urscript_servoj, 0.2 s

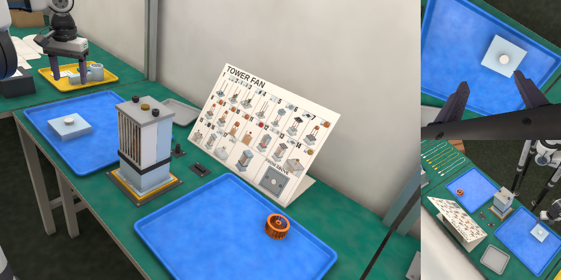R joints -98 91 87 128 88 92 122, 556 214 209, 1 1 -100, -47 88 1, 70. Torso joints 682. Base. Camera 36 -550 607, 74 38 -56, 52 -84 13
servoj([-1.7118, 1.5839, 1.5182, 2.2355, 1.5439, 1.6005, 2.1276])
rq_move(93)
set_torso([0.682])
set_base([0.000, 0.000, 0.0000])

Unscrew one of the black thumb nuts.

servoj([-1.6531, 1.5974, 1.4274, 2.2902, 1.4641, 1.6588, 2.3662])
rq_move(185)
set_torso([0.687])
